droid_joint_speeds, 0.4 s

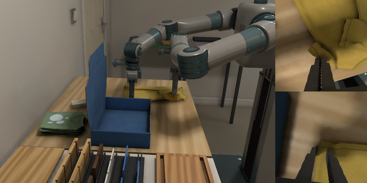R joints 81 -11 -96 53 -96 83 -121, 661 147 14, 1 -4 -100, 8 -100 4, 26. L joints 76 37 -86 130 78 -93 82, 446 134 62, 0 0 -100, -18 -98 0, 3. Torso joints 699. Base. Camera 581 1382 557, 4 -93 -37, -100 -5 3

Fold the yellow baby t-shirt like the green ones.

[0.01, 0.01, 0.00, 0.01, 0.01, 0.02, 0.00, 0.85, 0.00, 0.00, 0.00, 0.00, 0.00, 0.00, 0.00, 1.00, 0.000, 0.000, 0.000, 0.000]
